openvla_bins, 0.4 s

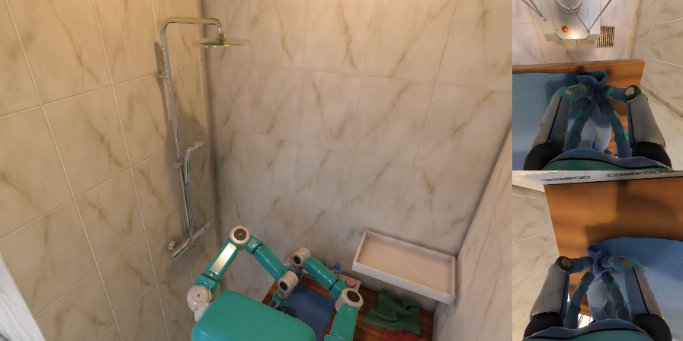R 175 582 1653, -20 80 57, 28 61 -75, 21, tips 0 -17 123, 17 0 123, 0 17 123, -18 0 123. L 101 657 1522, -18 80 57, -95 1 -32, 22, tips 0 18 123, 17 0 123, 0 -17 123, -17 0 123. Base. Camera 1357, 0 -87 -49

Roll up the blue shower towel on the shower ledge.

129 128 127 129 127 130 40 128 128 128 127 128 128 128 128 128 130 128 129 129 128 128 130 127 130 6 128 120 125 118 128 123 128 138 123 139 128 123 128 128 128
